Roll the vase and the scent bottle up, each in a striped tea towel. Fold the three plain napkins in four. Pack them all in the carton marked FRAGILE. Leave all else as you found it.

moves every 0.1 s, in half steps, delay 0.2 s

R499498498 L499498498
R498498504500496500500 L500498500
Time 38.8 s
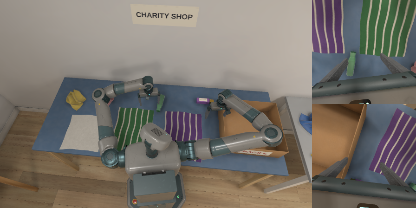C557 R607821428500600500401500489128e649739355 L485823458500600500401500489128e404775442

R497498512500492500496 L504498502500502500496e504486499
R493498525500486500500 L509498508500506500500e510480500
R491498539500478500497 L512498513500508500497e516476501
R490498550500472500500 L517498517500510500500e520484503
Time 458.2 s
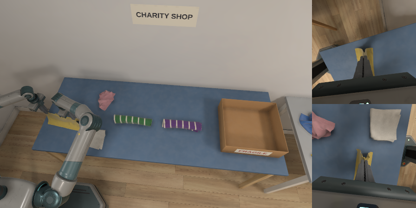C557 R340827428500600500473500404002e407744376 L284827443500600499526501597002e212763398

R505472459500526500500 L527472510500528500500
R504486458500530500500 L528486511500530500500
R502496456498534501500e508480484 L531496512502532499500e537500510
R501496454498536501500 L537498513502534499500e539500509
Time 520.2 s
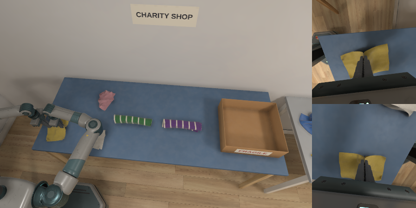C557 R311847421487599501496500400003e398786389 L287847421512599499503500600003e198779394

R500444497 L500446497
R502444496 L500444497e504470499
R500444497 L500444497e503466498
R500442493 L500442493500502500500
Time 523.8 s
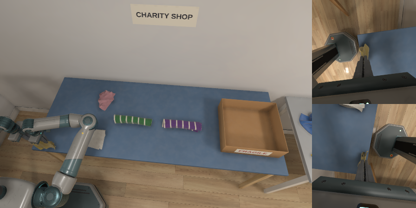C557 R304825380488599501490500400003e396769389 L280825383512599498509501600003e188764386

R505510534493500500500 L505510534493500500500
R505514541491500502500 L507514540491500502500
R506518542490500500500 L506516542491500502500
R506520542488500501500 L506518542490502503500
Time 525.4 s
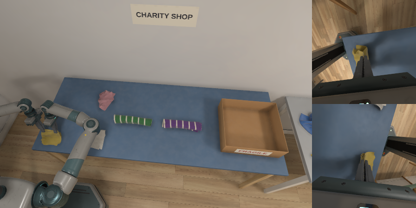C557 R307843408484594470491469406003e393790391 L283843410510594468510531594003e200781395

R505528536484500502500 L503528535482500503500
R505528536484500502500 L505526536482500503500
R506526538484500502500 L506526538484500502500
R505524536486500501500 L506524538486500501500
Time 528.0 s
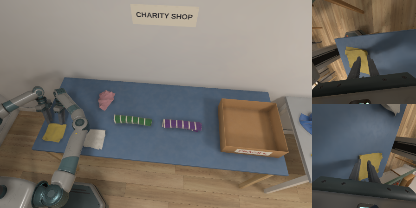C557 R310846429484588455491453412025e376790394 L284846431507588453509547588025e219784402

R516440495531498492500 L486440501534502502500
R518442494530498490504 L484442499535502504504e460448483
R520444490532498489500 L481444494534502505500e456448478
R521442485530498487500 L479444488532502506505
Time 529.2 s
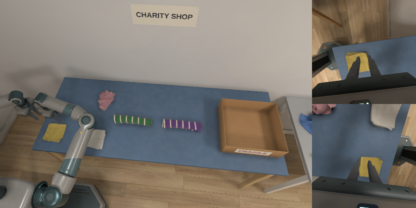C557 R318822424500600500490500401029e394767389 L275822428500600501509499600030e199764392

hold
hold
hold
B502498500
B506491500
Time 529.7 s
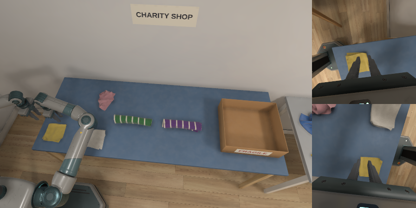C557 R318822424499600500490500401029e394767389 L275822428500600501509499600030e198763392

B513481500
R507500500500500500500 B520471500
B525463499
B530456499
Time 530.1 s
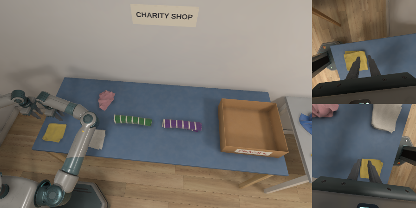C557 R325822428500600500490500401029e403767393 L283822432501600501509499600030e207763397

B533451500
B535448500
B536447499
B536448499
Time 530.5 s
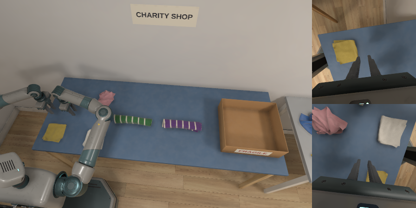C557 R348822441500600500490500401029e425767405 L306822445500600501510499600030e229763409

B534450499
B531455499
B526462500
L498496497 B520470500
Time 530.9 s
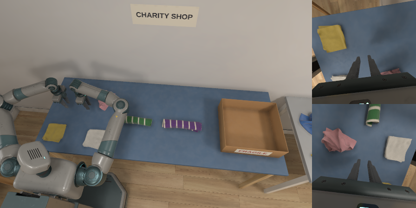C557 R372822454500600500490500401029e448767418 L330822458500600500510500600030e252763422

B514479500
B508489499
hold
hold
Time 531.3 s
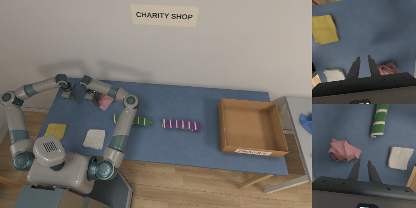C557 R383822459499600500489500401029e459767423 L341822464500600501510499599030e263763428

hold
hold
hold
hold
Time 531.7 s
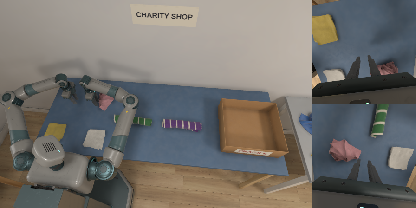C557 R382822459500600500489500401029e458767423 L340822463500600501510499599030e263763428

hold
hold
R507498510 L504498495500496500500
R515498524500502500500 L510498493500490500500
R525500541500506500500 L516500488500484500500
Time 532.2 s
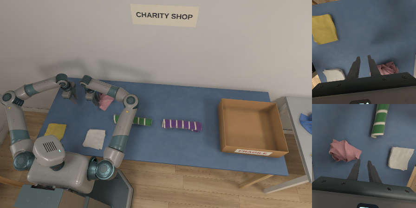C557 R382822459500600500489500401029e458767423 L340822463500600501510499600030e263763428

R532500553500506500500 L522500486500478500500
R536502563500508500500 L525502484500474500500
R537502567502508499503 L528502484500470500500
R537502567502508499500 L531504485500470500500
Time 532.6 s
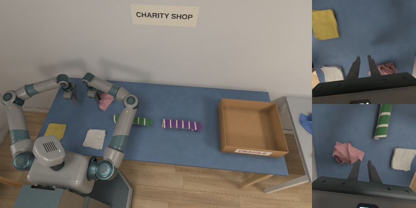C557 R387822467500600499487499401029e458768424 L343823462500600501499499600030e265763429

R535502564503508500500 L533504488500470500500
R533504558503508500500 L534506489500470500500
R529506553503508500500e482502506 L537508493500468500500
R524506547502508499500 L536508495500468500500
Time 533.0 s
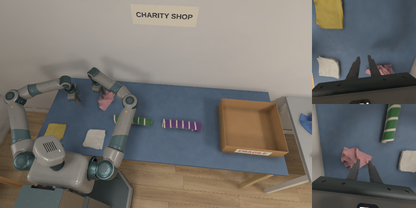C557 R393823480500600499481499402032e456769424 L348824460500600501480499598030e269762431

R518506541502508499500 L536508498500468500500
R515508537502508499500 L537510500500468497500
R515512534502506499500 L540514503502466496500e533502511
R514514532502506499500 L542516504503466498500
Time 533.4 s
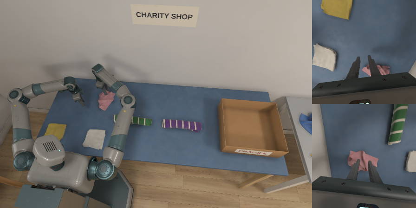C557 R397825488500600499476499403032e452770425 L355825459500600500461500592030e275762433

R511518529503506500500 L544518505503464498500
R510522527503508500500 L546520506503464498500
R510526527502508499500 L548524507502464496500
R509528526500508500500 L550528508502466496500
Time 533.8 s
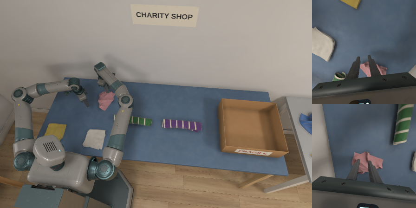C557 R399827494500600499473500404032e449771426 L361828460501600502444499583030e280762434

R507530522500506500500 L552530509503466498500
R507532517502506499500 L553530511503464498500
R506534515502506499500 L554530512503464498500
R506534511502506499500 L552532514503466498500e550514510
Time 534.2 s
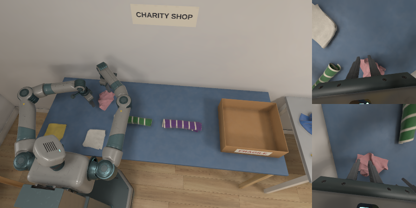C557 R400833499500600499468499405032e445774427 L370833462502600503427499568030e287764437

R503532508501506502500 L548532514503470498500
R502528503501506502500 L538526511503476498500
R500520500 L529518509503482498500
R499510498 L518508504
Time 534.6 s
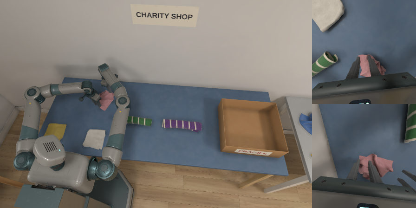C557 R401840502500600500465500406032e444779428 L381840465502600505413499549030e298767439

L507502502502496499500
hold
R500498497
hold
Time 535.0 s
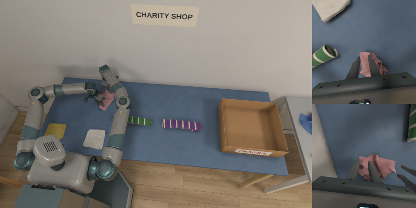C557 R401842502500600500463500407032e444780428 L384842467503600506410500543030e300768439

L500498497
R500502497 L502502499
R499508496e493500500 L503508500498500501500
R501518494 L502518503496502501500
R502524496 L504526505494504502500
R502530496 L504530505492504503500
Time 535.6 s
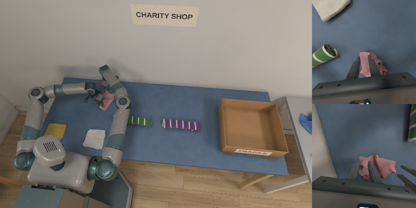C557 R401843502500600500463500407032e444780428 L384843467502600506410500543030e301769439

R500534497 L504532505494504505500
R499536496502500499500 L502534503
R499536496 L503536500498502501500
R499532496 L502534499
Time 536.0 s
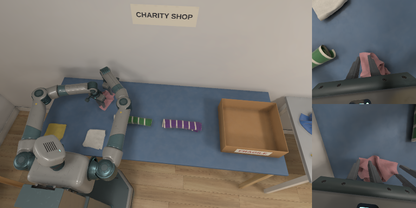C557 R402848502500600500463500407032e445782428 L385848468501600502411500545030e303772440

R500530497 L500530500
R500526497 L499526498
R500518497 L499518498500500500500
L500510497
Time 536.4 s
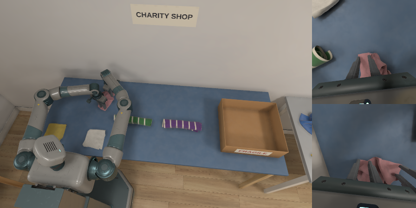C557 R402855502500600500463500407032e445786428 L385855468500600501411500546030e305777441

R500502497 Le508502501
hold
hold
hold
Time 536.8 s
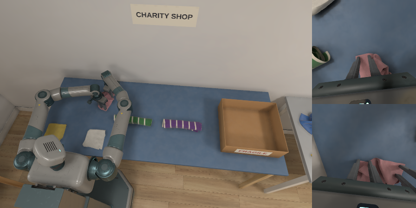C557 R402858502500600500463501407032e445787428 L385858468500600500411500546030e305778441

hold
hold
R498496497
hold
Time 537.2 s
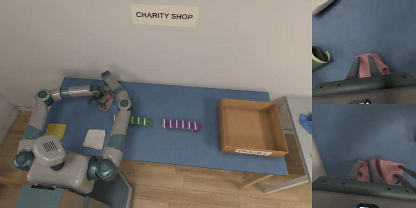C557 R402858502500600500463500407032e445787428 L385858468500600500411500546030e305778441

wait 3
L499498498
R499502496 L499500498
R499504496 L499504498
R500506497 L499506498
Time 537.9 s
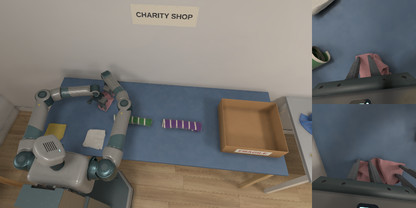C557 R402858502500600500463501407032e445787428 L385858468500600500411500546030e305778441

R500506497500500500489 L500506497500500500490
hold
hold
hold
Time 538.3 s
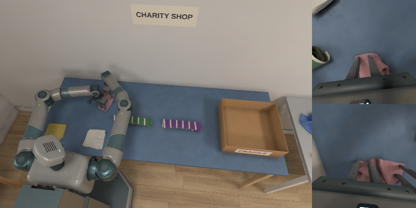C557 R401858502500600501463500407021e445788428 L385858468500600501411500546020e305778441

R500506497499500498490 L499506498500500500490
hold
R500506500500500500497 L499504498
R502504499
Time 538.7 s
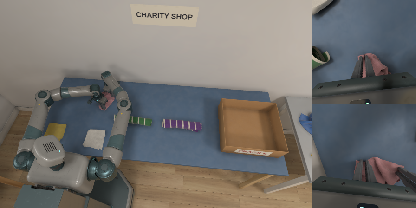C557 R401858502500600500463500407011e444788428 L385858468500600501411500546010e305778441

R502504499500500500495 L500504500498500501495
L500506500498500501495
R500506497 L500504497500500500500
hold
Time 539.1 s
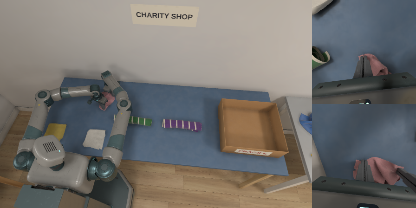C557 R401858502500600500464500407001e444788428 L385858468500600500411500546002e305778441

L499504498
hold
R502504499
L499506498
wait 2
R500506497 L499504498
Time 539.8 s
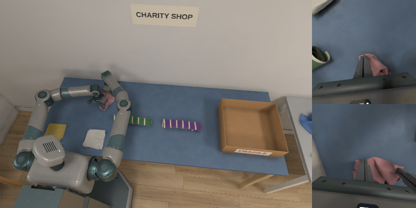C557 R401858502500600500464500407001e444788428 L385858468500600500411500546002e305778441

hold
hold
R500504497 L499506498
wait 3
R502506499 L499504498
hold
hold
R500504497 L499506498
hold
hold
R500506497
hold
L499504498
hold
R500504497 L499506498
hold
hold
R500506497
L499504498
hold
R500504497 L499506498
hold
hold
R500506497
L499504498
hold
L499506498
R500504497
hold
hold
R500506497
L499504498
hold
L499506498
R500504497
hold
hold
R500506497
L499504498
hold
hold
R500498497
R502496499500502500510
R502490499500502500506
R500482497
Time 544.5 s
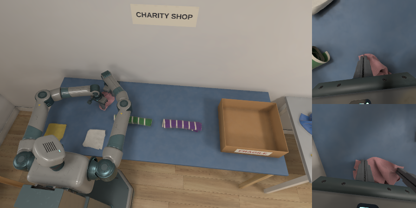C557 R401858502500600500463500407011e444788428 L385858469500600500411500546002e305779441

R500480497
R500482500500500497531
R500488503
R498492504
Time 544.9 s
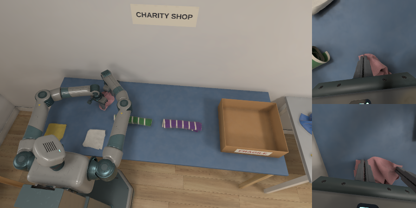C557 R402855502500600500463500407003e445787428 L385858468500600500411500546002e305779441

R500496503500500500500
hold
hold
hold
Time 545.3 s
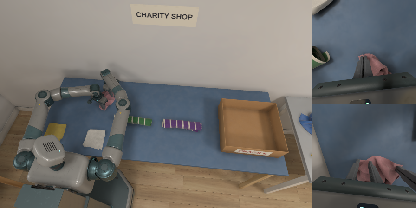C557 R401854503501600500463500407034e442786428 L385858468500600500411500546002e305779441

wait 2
R499502498
R498506497498500501503
R498510497
R498510497500500503500
R498510497500498503500
R498510497
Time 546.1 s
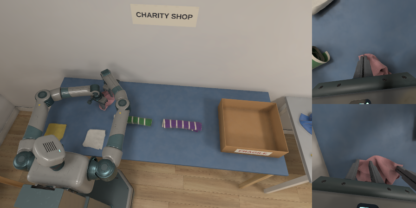C557 R401856503500600499463499407037e442787428 L385858469500600500411500546002e305778441

hold
hold
hold
R499500496
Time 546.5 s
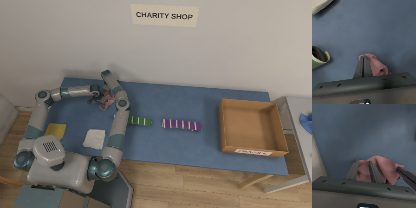C557 R401857503499600499464499407037e442788428 L385858469500600500411500546002e305778441

R499502496
R500506497
R500508497
R500508497500500500490
hold
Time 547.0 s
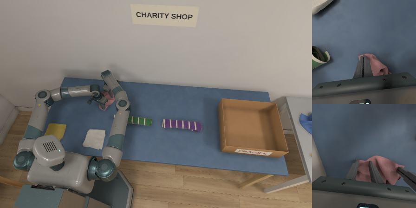C557 R401858503499600499464499407037e442788428 L385858468500600500411500546002e305779441

hold
hold
R500508497500500500490
hold
R502508499500500500491
